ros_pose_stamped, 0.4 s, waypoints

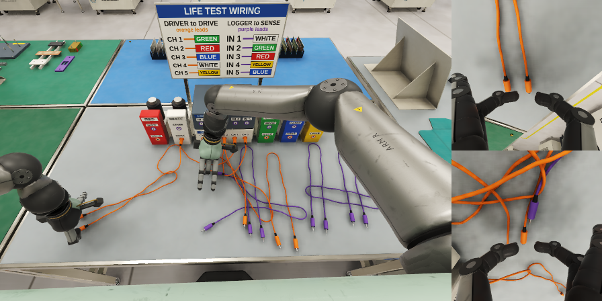R 547 60 36, -11 20 -97, -99 -3 11, 23, tips 0 -21 129, 23 102 129, 0 19 131, -23 102 129. L 340 462 37, 1 23 -97, -93 -34 -9, 23, tips 0 22 129, 23 -99 132, 0 -20 130, -23 -102 129. Base. Head -2 53. Camera 129 0 698, 60 -2 -80, -3 -100 0
right_pose: {position: {x: 0.5475, y: 0.0604, z: 0.0361}, orientation: {x: -0.710, y: 0.695, z: 0.112, w: 0.032}}
right_gripper: {position: 0.0227}
right_thumb: {thumb_x: 0.0000, thumb_y: -0.0214, thumb_z: 0.1291}
right_index: {index_x: 0.0230, index_y: 0.1025, index_z: 0.1291}
right_middle: {middle_x: 0.0000, middle_y: 0.0191, middle_z: 0.1306}
right_ring: {ring_x: -0.0230, ring_y: 0.1021, ring_z: 0.1293}
left_pose: {position: {x: 0.3403, y: 0.4623, z: 0.0368}, orientation: {x: -0.817, y: 0.565, z: 0.061, w: 0.099}}
left_gripper: {position: 0.0234}
left_thumb: {thumb_x: 0.0000, thumb_y: 0.0215, thumb_z: 0.1289}
left_index: {index_x: 0.0230, index_y: -0.0992, index_z: 0.1322}
left_middle: {middle_x: 0.0000, middle_y: -0.0196, middle_z: 0.1305}
left_ring: {ring_x: -0.0230, ring_y: -0.1024, ring_z: 0.1289}
base: {forward: 0.0000, left: 0.0000, turn_left: 0.000}
head: {pan: -0.033, tilt: 0.927}

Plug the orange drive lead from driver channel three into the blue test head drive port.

right_pose: {position: {x: 0.5493, y: 0.0581, z: 0.0165}, orientation: {x: -0.713, y: 0.691, z: 0.112, w: 0.031}}
right_gripper: {position: 0.0229}
right_thumb: {thumb_x: 0.0000, thumb_y: -0.0212, thumb_z: 0.1292}
right_index: {index_x: 0.0230, index_y: 0.1024, index_z: 0.1295}
right_middle: {middle_x: 0.0000, middle_y: 0.0195, middle_z: 0.1305}
right_ring: {ring_x: -0.0230, ring_y: 0.1022, ring_z: 0.1290}
left_pose: {position: {x: 0.3401, y: 0.4626, z: 0.0366}, orientation: {x: -0.817, y: 0.565, z: 0.061, w: 0.099}}
left_gripper: {position: 0.0236}
left_thumb: {thumb_x: 0.0000, thumb_y: 0.0217, thumb_z: 0.1291}
left_index: {index_x: 0.0230, index_y: -0.1041, index_z: 0.1274}
left_middle: {middle_x: 0.0000, middle_y: -0.0201, middle_z: 0.1305}
left_ring: {ring_x: -0.0230, ring_y: -0.1020, ring_z: 0.1296}
